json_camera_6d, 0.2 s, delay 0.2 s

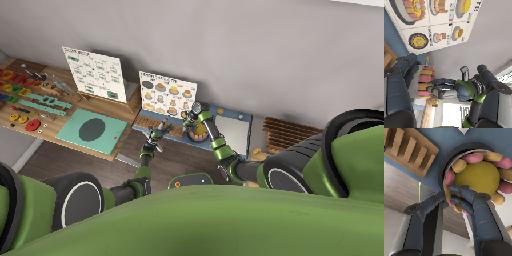R -9 13 905, 3 42 91, 90 -40 15, 6, tips 0 -12 144, 12 11 146, -12 11 146. L -147 -39 877, 66 -69 31, -1 -42 -91, 116, tips 0 67 146, 12 -66 147, -12 -65 147. Base. Camera 933, 0 -42 -91
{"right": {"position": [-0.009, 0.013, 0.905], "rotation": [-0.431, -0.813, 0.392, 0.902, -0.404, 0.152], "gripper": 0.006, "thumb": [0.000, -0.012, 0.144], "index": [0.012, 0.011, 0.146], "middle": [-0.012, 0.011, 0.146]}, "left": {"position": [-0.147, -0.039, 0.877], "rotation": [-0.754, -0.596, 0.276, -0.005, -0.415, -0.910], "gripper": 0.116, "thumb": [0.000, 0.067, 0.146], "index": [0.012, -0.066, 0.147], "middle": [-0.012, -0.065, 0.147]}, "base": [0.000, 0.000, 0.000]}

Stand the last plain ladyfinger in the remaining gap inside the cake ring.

{"right": {"position": [-0.009, 0.018, 0.915], "rotation": [-0.431, -0.814, 0.389, 0.902, -0.405, 0.152], "gripper": 0.000, "thumb": [0.000, -0.001, 0.140], "index": [0.012, 0.001, 0.142], "middle": [-0.012, 0.001, 0.142]}, "left": {"position": [-0.147, -0.038, 0.877], "rotation": [-0.754, -0.596, 0.277, -0.005, -0.415, -0.910], "gripper": 0.116, "thumb": [0.000, 0.067, 0.146], "index": [0.012, -0.066, 0.147], "middle": [-0.012, -0.066, 0.147]}, "base": [0.000, 0.000, 0.000]}
